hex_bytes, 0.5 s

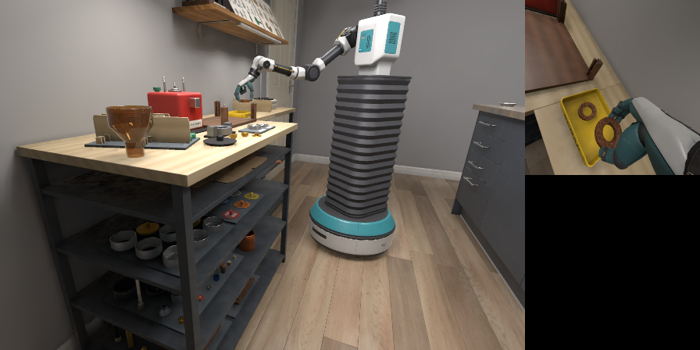R -100 85 1640, 8 100 1, -98 8 -16, 52, tips 15 14 124, 24 81 125, 6 80 125, -10 42 56, -22 42 51. Base. Camera 1025, 1 32 95, 100 -2 0

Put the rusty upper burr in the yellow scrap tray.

80889991D7FE7FB8149CD800800800800800800800800800800800800800800800800800800
